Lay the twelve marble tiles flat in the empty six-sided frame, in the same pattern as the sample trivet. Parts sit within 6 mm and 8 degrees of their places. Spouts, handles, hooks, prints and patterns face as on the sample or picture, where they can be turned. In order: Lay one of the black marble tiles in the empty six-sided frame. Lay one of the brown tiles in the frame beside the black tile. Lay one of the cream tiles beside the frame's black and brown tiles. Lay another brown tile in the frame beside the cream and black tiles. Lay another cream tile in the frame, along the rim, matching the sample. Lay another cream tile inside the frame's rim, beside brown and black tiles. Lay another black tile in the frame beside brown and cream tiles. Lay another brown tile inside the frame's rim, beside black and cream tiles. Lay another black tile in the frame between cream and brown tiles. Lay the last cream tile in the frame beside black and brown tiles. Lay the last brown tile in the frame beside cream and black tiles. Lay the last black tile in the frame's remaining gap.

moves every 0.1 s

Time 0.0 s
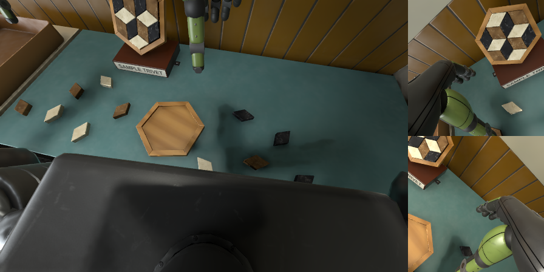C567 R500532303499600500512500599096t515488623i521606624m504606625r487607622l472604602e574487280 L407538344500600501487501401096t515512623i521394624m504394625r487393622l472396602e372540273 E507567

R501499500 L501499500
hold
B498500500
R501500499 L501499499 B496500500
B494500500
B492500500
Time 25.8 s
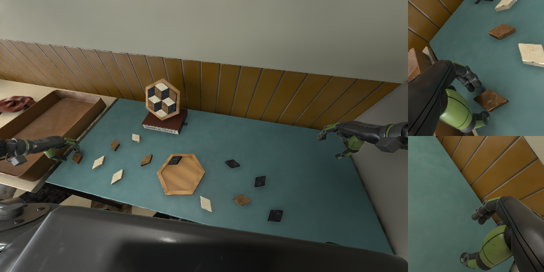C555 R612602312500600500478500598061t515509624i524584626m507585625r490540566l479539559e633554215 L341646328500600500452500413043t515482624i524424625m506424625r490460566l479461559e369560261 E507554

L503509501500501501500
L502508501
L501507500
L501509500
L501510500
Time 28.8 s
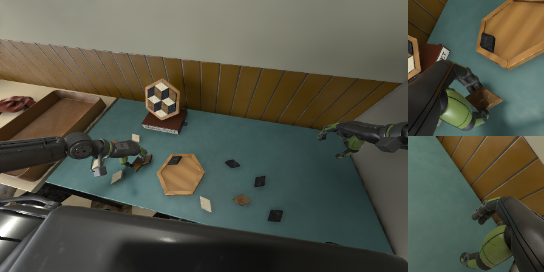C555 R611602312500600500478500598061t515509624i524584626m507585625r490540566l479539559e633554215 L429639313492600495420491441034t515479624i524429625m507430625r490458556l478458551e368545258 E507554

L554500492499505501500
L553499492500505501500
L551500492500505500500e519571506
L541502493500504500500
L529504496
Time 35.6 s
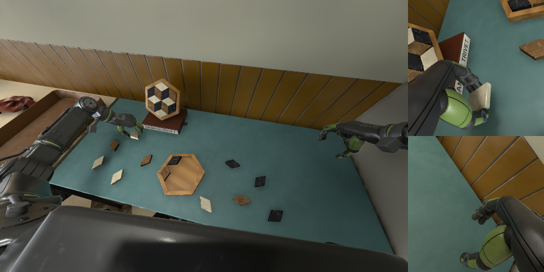C555 R612602312500600500478500598061t515509624i524584626m507585625r490540566l479539559e633554215 L411641354497600500404497473034t515478625i524428625m506429626r490460562l479461556e384587278 E507554

L536485473498496504500l500500498
L543494469498494505500m500507498r500500497l500500498
L544497468498494505500
L544498468498494505500r500499497l500499498
L543499468498494505500
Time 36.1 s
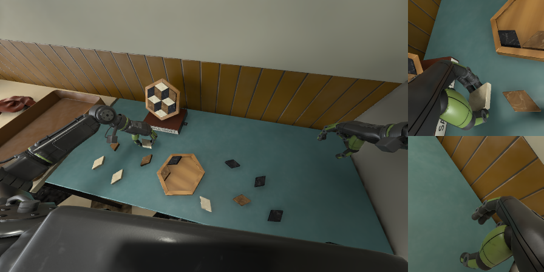C555 R612602312500600500478500598061t515509624i524584626m507585625r490540566l479539559e633554215 L431639339488599495407487464034t515478625i524429625m506429626r490460559l479460553e378584269 E507554

L543499468498493505500
L543499468497493505500i499506499r500499499l500499499
L543499469497494504500
L543499470498494504500
L541501470498495504500r499499499l500499499
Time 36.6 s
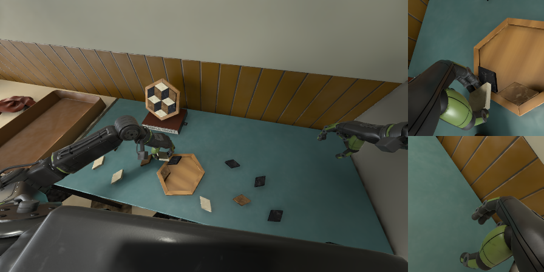C555 R611602312500600500478500598061t515509624i524584626m507585625r490540566l479539559e633554215 L456639320479597489414477454034t515478625i524429625m506429626r490458557l478459552e383590271 E507554

L537503472499496503500
L527507479499497502500
L517509486
L507507493
L501502497500500500500
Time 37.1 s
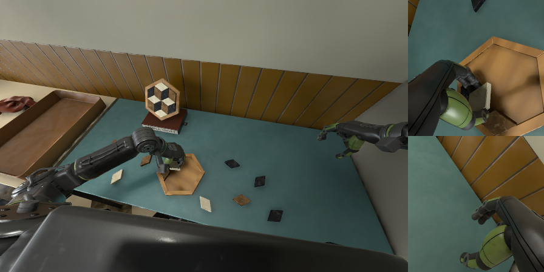C555 R611602312500600500478500598061t515509624i524584626m507585625r490540566l479539559e632554215 L467643312477596487417473451034t515478625i524429625m506429626r490458556l478458551e390599274 E507554

hold
L499499500
hold
L499502499
L499506498500500499500
L499509498
L499509499
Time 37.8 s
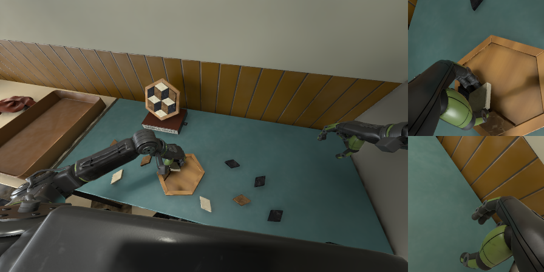C555 R611602312500600500478500598061t515509624i524584626m507585625r490540566l479539559e632554215 L467645312477597487417474451034t515478625i524429625m506429626r490458556l478458551e390600273 E507554

L499508500
L499507500
L498504501
L498501501
L498500500t499488498m500506498r500499499
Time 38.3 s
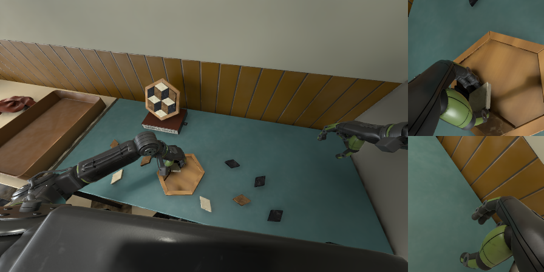C555 R611602312500600500478500598061t515509624i524584626m507585625r490540566l479539559e632554215 L466648313477597487417474451034t516478625i524429625m506429626r490458556l478458551e390601272 E507554

L498500499t499491498i499505499m500504498r500499500
L496500498t500497500i500502500m500502500
L495500498t500501500i500499500m500499500r500501500
L496499498t501503500i500497500m500497500
L498498498t500505500i500495500m500495500
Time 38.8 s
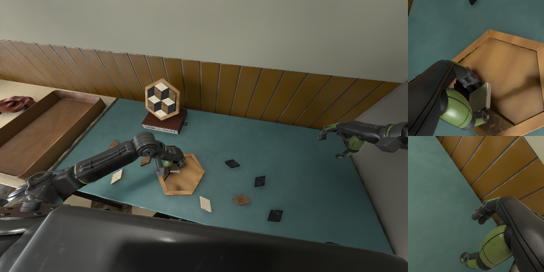C555 R611602312500600500478500598061t515509624i524584626m507585625r490540566l479539559e632554215 L465648312477597487417474451038t516480625i524427626m507427626r490458556l478458551e389600271 E507554

L499492499
L497484501t500502500r500501502l500501501
L485479506500499499500r500501503l501503503
L470479512501498498500r500501507l501502506
L457485516502496498500t499500500l500500504
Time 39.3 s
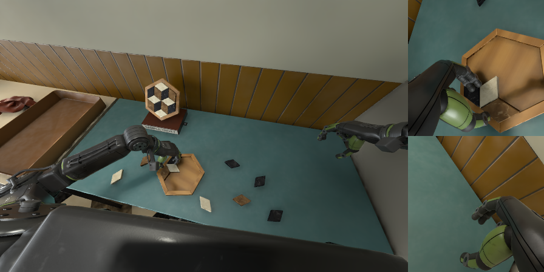C555 R611602312500600500478500598061t515509624i524584626m507585625r490540566l479539559e632554215 L459641315479597488417475450045t516483625i524423626m507423626r490459559l478460554e384593270 E507554

L450493518502495497500l500500503
L448497520503495496500r500501503l500500502
L448499520503495496500r500500502
L449499520503494497500r500500502l500500502
L449499520503494497500r500500502
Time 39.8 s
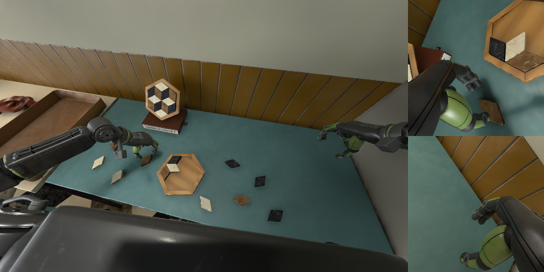C555 R612602312500600500478500598061t515509624i524584626m507585625r490540566l479539559e633554215 L432639326486599490421483441045t515483625i524423626m507423626r490460565l478460558e371572261 E507554

L448499520504494496500l501500501
L448499520504493496500
L449500520503493496500
L449500520503494496500l500501501
L449499519503495497500
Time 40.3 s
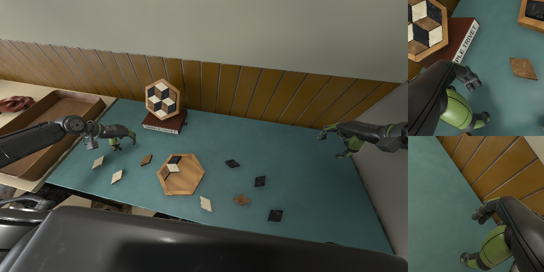C555 R612602312500600500478500598061t515509624i524584626m507585625r490540566l479539559e633554215 L408639336494600495427492432045t515483625i524423626m507423626r490460566l479460559e368561258 E507554

L450500519503495497500
L453507518503496497500
L459513516503496498500
L473518510
L485517505501498500500
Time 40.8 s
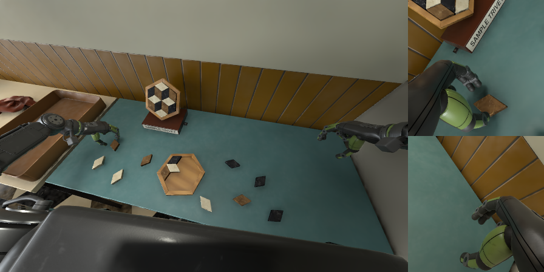C555 R612602312500600500478500598061t515509624i524584626m507585625r490540566l479539559e633554215 L382644347500600500433500426045t515483625i524423626m507423626r490460566l478461560e371572260 E507554

L495511501
L499503500
hold
R500499499
hold
hold
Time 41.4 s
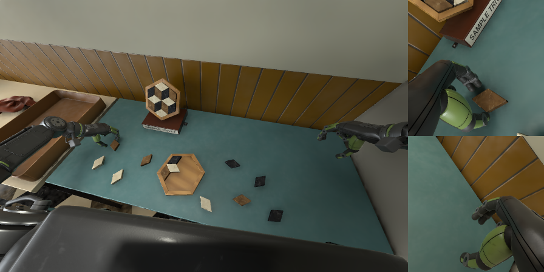C555 R611602312500600500478500598061t515509624i524584626m507585625r490540566l479539559e633554215 L381647347500600500434500425045t515483625i524423626m507423626r490460566l478461560e372575261 E507554

L500498499
L501497500
L501498500
hold
L500499499
hold
L500501499500501500500
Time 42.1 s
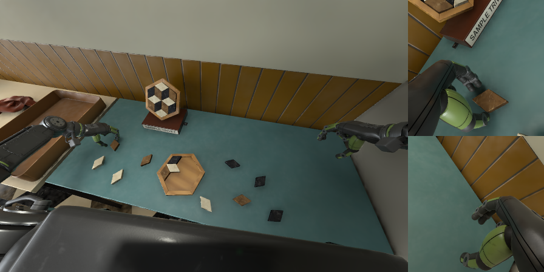C555 R611602312500600500478500598061t515509624i524584626m507585625r490540566l479539559e633554215 L381647347500600500434500425045t515483625i524423626m507423626r490460566l478461560e372575261 E507554

L501507498
L501511498500501500500
L501512499
L501510499e502504503
L500505499
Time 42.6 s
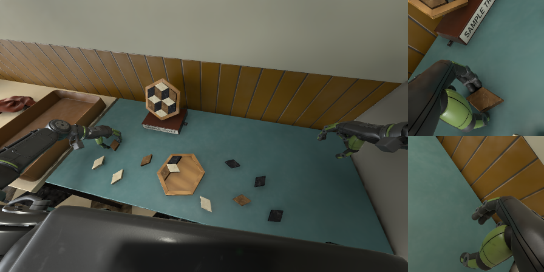C555 R611602312500600500478500598061t515509624i524584626m507585625r490540566l479539559e633554215 L381652347500600500433500426045t515483625i524423626m507423626r490460566l478461560e374578262 E507554

L499501500t500494500i500506500m500506500
hold
L499499500i500506500m500506500
Lt500499500i500506500m500506500
L500495499t500495499i499503499m500503499r500500499
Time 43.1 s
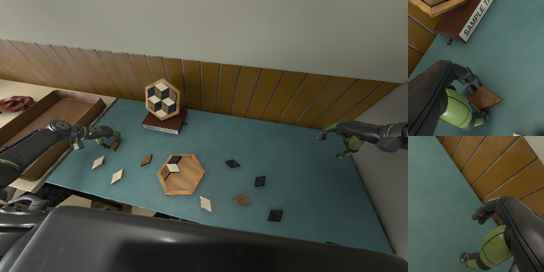C555 R611602312500600500478500598061t515509624i524584626m507585625r490540566l479539559e633554215 L381653347500600500433500426036t515480625i524429626m507429626r490460566l478461560e374579262 E507554

L501489499t501490498i499504499m499504498r500500497l501499498
L503478499t501485497i499504499m499504498
L508467497499501501500r500500497l501499497
L521468493499503502500i500507498m500506498r500500497l501500497
L538478488498504502500r500500497
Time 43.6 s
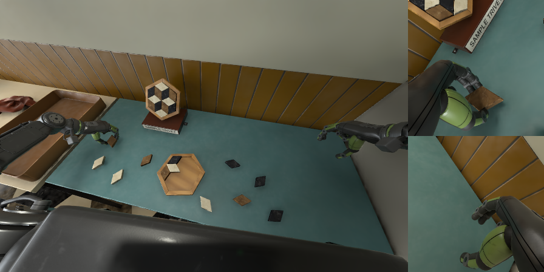C555 R612602312500600500478500598061t515509624i524584626m507585625r490540566l479539559e633554215 L385641346498600499431498427034t515478624i524429626m506429626r490460563l479460557e370569260 E507554

L549490485498504502500r500500497l500500498
L552496485498504502500i499506499r500500497l500500498
L552498485497505503500
L551498485497505503500r500499497l500499498
L551499485497505503500
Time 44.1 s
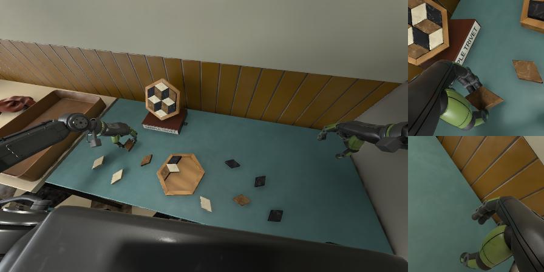C555 R611602312500600500478500598061t515509624i524584626m507585625r490540566l479539559e633554215 L412639338492600495426491434034t515479624i524429625m506429625r490460559l479460554e370566260 E507554

L551499485497505503500
L551499485497505503500r500499499l500499498
L552499485497505503500
L552500485497505503500
L551500485497505503500r499499499
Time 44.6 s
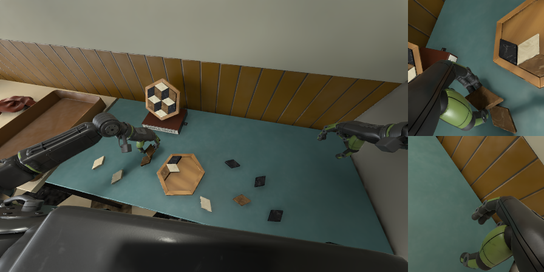C555 R611602312500600500478500598061t515509624i524584626m507585625r490540566l479539559e633554215 L440639330485598490421482442034t515479624i524429625m506429625r490459557l478458551e376581266 E507554

L551499485498505503500
L551499485498505503500
L549500485498504502500
L548502485498503502500
L539505487498503502500
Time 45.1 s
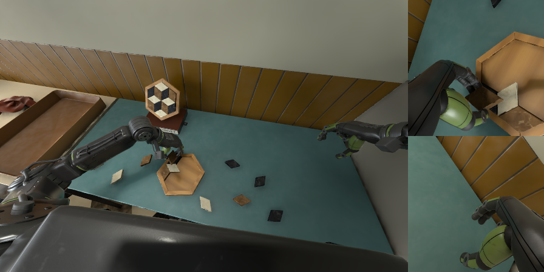C555 R611602312500600500478500598061t515509624i524584626m507585625r490540566l479539559e632554215 L466639322479597488418475449034t515479624i524429625m506429625r490458556l478458551e391597278 E507554

L527508491
L514508495500501500500
hold
hold
hold
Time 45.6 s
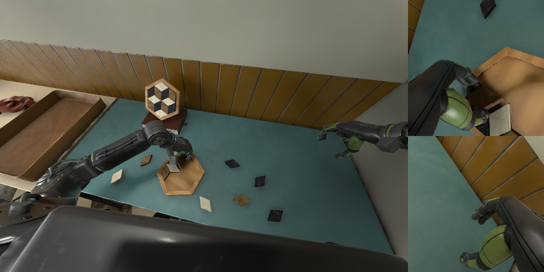C555 R611602312500600500478500598061t515509624i524584626m507585625r490540566l479539559e632554215 L474642319477597488417474451034t515479624i524429625m506429625r490458556l478458551e398602281 E507554

hold
hold
hold
L498500499
hold
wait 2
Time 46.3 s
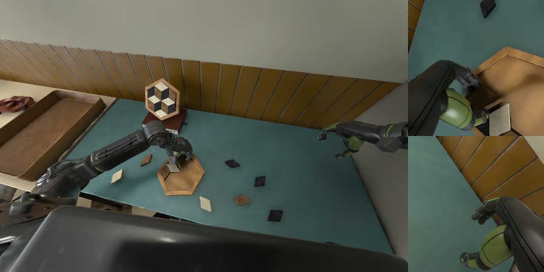C555 R611602312500600500478500598061t515509624i524584626m507585625r490540566l479539559e632554215 L474643319477597488417474451034t515479624i524429625m506429625r490458556l478458551e397602281 E507554

L499502499498500500500
L498505499496500499500
L499508499
L499510499
L499509499
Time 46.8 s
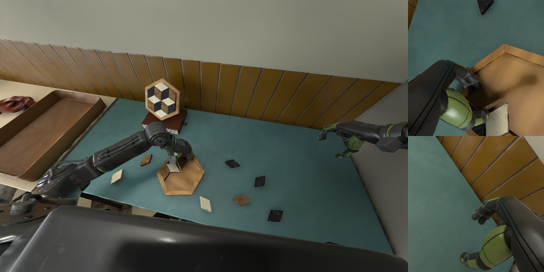C555 R611602312500600500478500598061t515509624i524584626m507585625r490540566l479539559e632554215 L474647319478596484417473452034t515479624i524429625m506429625r490458556l478458551e398603280 E507554

L499506499
L499504499
hold
L498500499
Lt500491498i500505499m500505499r500499500
L496499498t500497500i500502500m500502500
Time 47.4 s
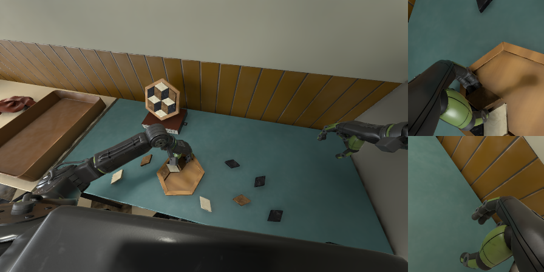C555 R611602312500600500478500598061t515509624i524584626m507585625r490540566l479539559e632554215 L474648319478596484417473452034t515479624i524429625m506429625r490458556l478458551e398603279 E507554

L495499498t500501500i500499500m500499500r500501500
Lt500503500i500497500m500497500r500501500
L498498499t500504500i500495500m500495500
L499491499m500496500
L497484499t500502500m500497500r500500501l500501501
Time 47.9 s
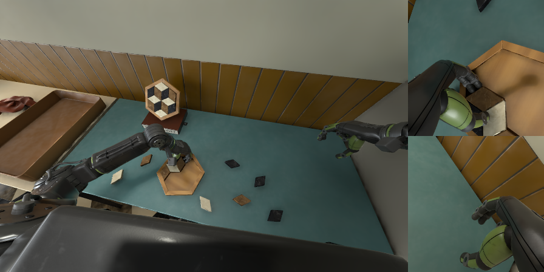C555 R611602312500600500478500598061t515509624i524584626m507585625r490540566l479539559e632554215 L473647319478596484417473452043t514483625i524425626m507425626r490459556l478458551e397602279 E507554

L484479500500501499500r500501502
L469479500500502498500r500501506l501502505
L455485500501503498500t501500500r500501504l501501504
L447493500501504497500r500500503
L445497500502505496500r500500502l501501503
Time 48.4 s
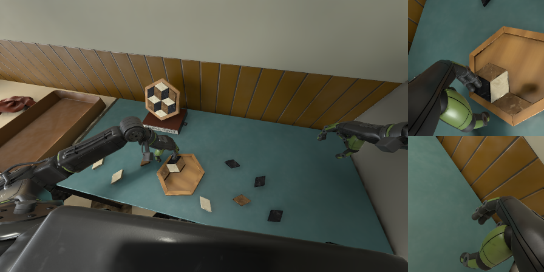C555 R611602312500600500478500598061t515509624i524584626m507585625r490540566l479539559e632554215 L455639319481597486414476455045t515483624i524424626m507423626r490460561l479460555e382589272 E507554

L445499500502506496500r500500502
L445499500502506496500r500500502l501501503
L446499501502506496500r500500502l500500502
L446499501502506496500r500500502
L445499501502507496500r500500502
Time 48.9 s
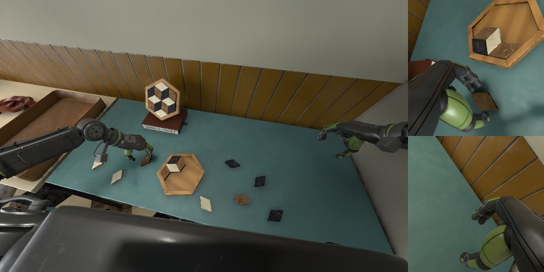C555 R611602312500600500478500598061t515509624i524584626m507585625r490540566l479539559e633554215 L426639320487599492408485464045t515483624i524424626m507423626r490460565l479461559e369564259 E507554

L445499501502507496500l500500501
L446499501502507495500
L446499501502506495500
L446499500502506496500
L446499501502506496500
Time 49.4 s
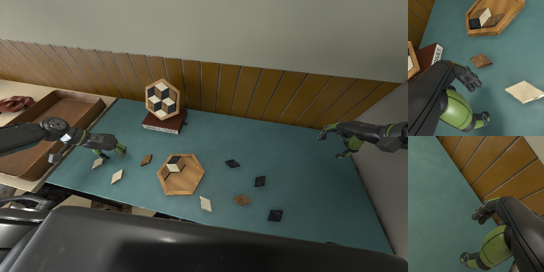C555 R611602312500600500478500598061t515509624i524584626m507585625r490540566l479539559e633554215 L400639321494600497404493474045t515483624i524424626m507423626r490460566l479461560e368550257 E507554

L447501501502506497500
L451507501501505497500
L458513500501504498500
L471518499501503499500
L484518500
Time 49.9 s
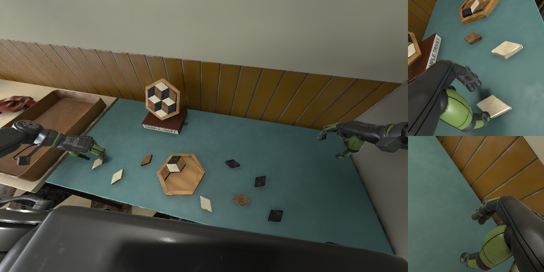C555 R612602312500600500478500598061t515509624i524584626m507585625r490540566l479539559e633554215 L373644322500600500402500483045t515483624i524424626m507423626r490460566l479461560e369563259 E507554

L494511500500501500500
hold
hold
hold
hold
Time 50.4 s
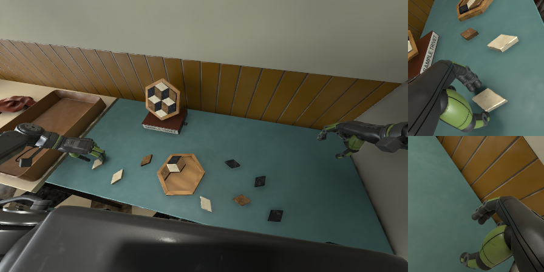C555 R612602312500600500478500598061t515509624i524584626m507585625r490540566l479539559e633554215 L371647322500600500401500484045t515483624i524424626m507423626r490460566l479461560e370567260 E507554

hold
L501499499
L502499499
hold
hold
hold
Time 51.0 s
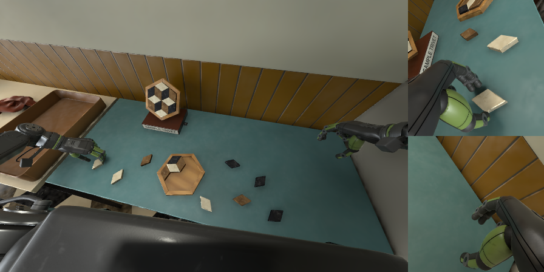C555 R611602312500600500478500598061t515509624i524584626m507585625r490540566l479539559e633554215 L372647322500600500401500484045t515483624i524424626m507423626r490460566l479461560e370566259 E507554

L500504500
L501510500
L502513500500501500500
L501512500
L500507499
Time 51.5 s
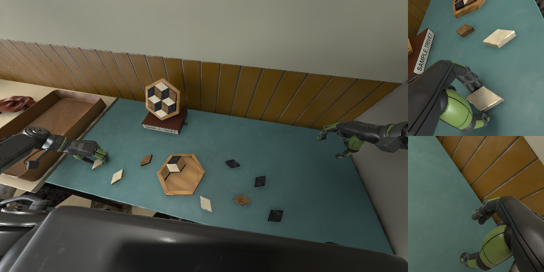C555 R612602312500600500478500598061t515509624i524584626m507585625r490540566l479539559e633554215 L372653322500600500401500484045t515483624i524424626m507423626r490460566l479461560e371571260 E507554

L500503499t500494500i500506500m500506500
L500500500t500490500
L500499501t500495500i500506500m500506500
Lt500501500i500501500
L500498500t500496499i499504499m500503499
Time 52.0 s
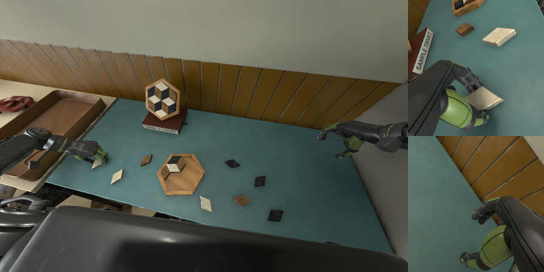C555 R612602312500600500478500598061t515509624i524584626m507585625r490540566l479539559e633554215 L372653323500600500401500484037t515481625i524428626m507429626r490460566l479461560e371572261 E507554

L501491499t500490498i499505499m500504498r500500498l501499498
L502482499500501500500t501486497i499506499m500505498r500500497
L508471497500506500500l501500497
L517465494499512500500i499506499m499506499r500500497l501500497
L529473491499516499500r500500497
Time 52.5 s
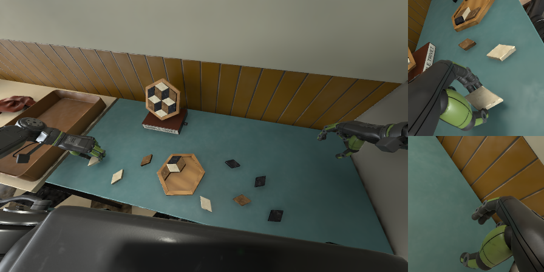C555 R612602312500600500478500598061t515509624i524584626m507585625r490540566l479539559e633554215 L377641321500600500400500496034t515478624i523429626m506429626r490460562l479461556e369564259 E507554

L539486488499518499500m499506498l500500498
L541495486499519499500r500500497l500500498
L538497487499519499500
L536499488500519498500m500506498r500499497l500499498
L535499489500519498500
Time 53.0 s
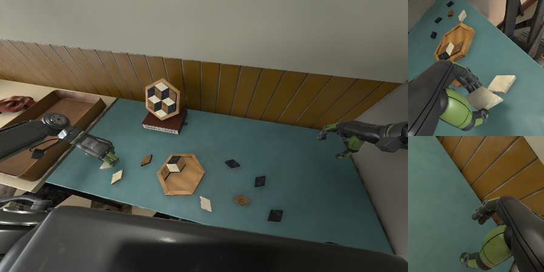C555 R611602312500600500478500598061t515509624i524584626m507585625r490540566l479539559e633554215 L398639314501600498405502532034t515478624i523429626m506429625r490460558l479460553e369561259 E507554

L534499489499519499500
L533499490499518499500t500488498r500499498l500499498e504514507
L532499490499518499500
L531499490499519499500
L531499489499519499500r499499499l500499499
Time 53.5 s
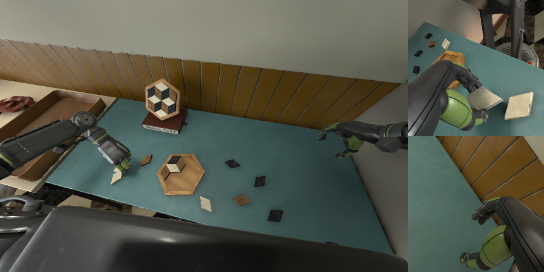C555 R611602312500600500478500598061t515509624i524584626m507585625r490540566l479539559e633554215 L415639309501600496422503563034t515478624i523429626m506429625r490458556l478459551e371570263 E507554

L531499489499519499500
L532499490499519499500
L532499490499518498500
L532499489499518499500
L533499489499519499500
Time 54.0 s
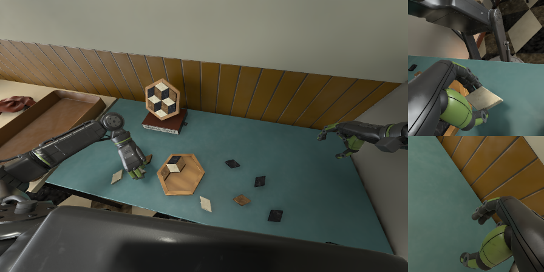C555 R611602312500600500478500598061t515509624i524584626m507585625r490540566l479539559e633554215 L431639304501600495446505584034t515478624i523429626m506429625r490458556l478458551e378582270 E507554

L534499489499519499500
L535499488499519499500e520517522
L538500487500519499500e521511527
L540500487500518499500e524508530
L542501486499517499500e528505533
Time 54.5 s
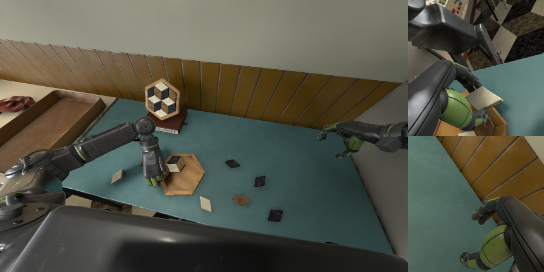C555 R611602312500600500478500598061t515509624i524584626m507585625r490540566l479539559e633554215 L453639297500600493482507598034t515478624i523429626m506429625r490458556l478458551e389591283 E507554

L542504486499516498500e531503533
L532509489499513499500e527506524
L520511492499508499500
L509507496500503499500
L501502498
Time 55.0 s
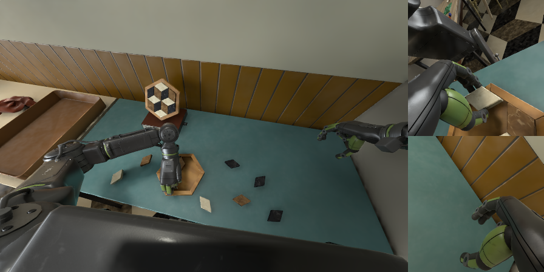C555 R611602312500600500478500598061t515509624i524584626m507585625r490540566l479539559e632554215 L466643292500600492499508600034t515478624i523429626m506429625r490458556l478458551e401594293 E507554

hold
hold
hold
hold
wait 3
L501503500498501503500
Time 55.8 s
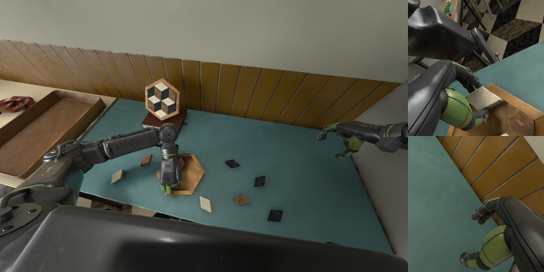C555 R611602312500600500478500598061t515509624i524584626m507585625r490540566l479539559e632554215 L466643292500600492499508600034t515478624i523429626m506429625r490458556l478458551e401594293 E507554

L503506501497501505500e512500510
L502509501498500504500e508498509
L499510500e503498504
L498510499
L498507498
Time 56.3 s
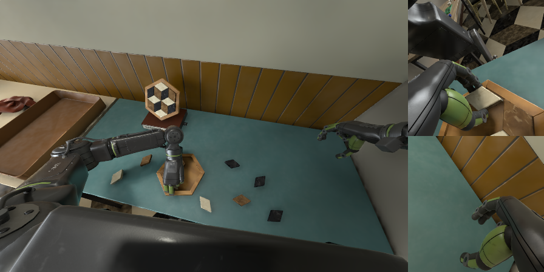C555 R611602312500600500478500598061t515509624i524584626m507585625r490540566l479539559e632554215 L466648293495599489499511599034t515478624i523429626m506429625r490458556l478458551e404594296 E507554

L498504498
L499501499
L499501499
L499501498t501491499i500505499m500503500r500499500
L499500497t500497500i500502500m500501500
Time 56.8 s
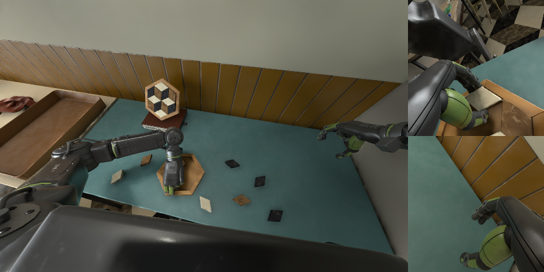C555 R611602312500600500478500598061t515509624i524584626m507585625r490540566l479539559e632554215 L466649292495599489499511599034t515479625i523429626m506430625r490458556l478458551e404594296 E507554

L499500497t500501500i500499500m500499500r500501500
L499500497t500502500i500496500m500496500r500501500
L499499498t500503499i500494500m500494500
L499492498
L500485498
